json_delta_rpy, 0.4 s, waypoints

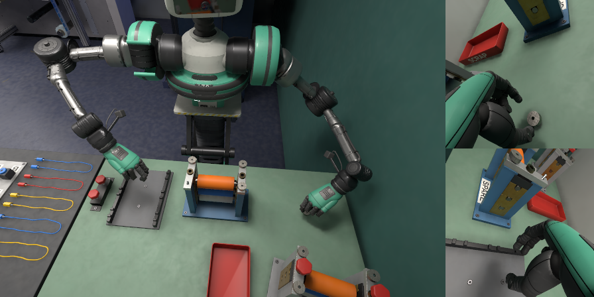R 360 -216 170, 0 -1 -100, 43 90 -1, 38, tips 15 20 124, 24 73 126, 6 74 125, -10 40 66, -21 38 59. L 395 410 56, 0 -1 -100, -48 88 -1, 27, tips 15 -18 124, 15 -76 126, 6 -43 74, -9 -40 66, -22 -39 59. Base. Camera 775 98 849, -62 -3 -78, -6 100 1

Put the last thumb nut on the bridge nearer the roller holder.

{"right": {"position": {"x": -0.1, "y": -0.1, "z": 0.0}, "thumb": {"thumb_x": -0.7, "thumb_y": -0.3, "thumb_z": 0.1}, "index": {"index_x": 0.3, "index_y": 0.6, "index_z": -0.2}, "middle": {"middle_x": 0.0, "middle_y": 0.7, "middle_z": 0.3}, "ring": {"ring_x": -0.1, "ring_y": 0.0, "ring_z": -0.1}, "little": {"little_x": 0.5, "little_y": 0.3, "little_z": -0.6}}, "left": {"position": {"x": -0.8, "y": 2.4, "z": -14.2}, "grip": 0.27, "thumb": {"thumb_x": 0.1, "thumb_y": -0.3, "thumb_z": 0.8}, "index": {"index_x": -0.1, "index_y": 0.0, "index_z": 0.0}, "middle": {"middle_x": 0.0, "middle_y": 0.0, "middle_z": 0.1}, "ring": {"ring_x": 0.0, "ring_y": 0.0, "ring_z": -0.8}, "little": {"little_x": 0.1, "little_y": 0.0, "little_z": 0.0}}, "base": {"forward": 0.0, "left": 0.2, "turn_left": 0.0}}
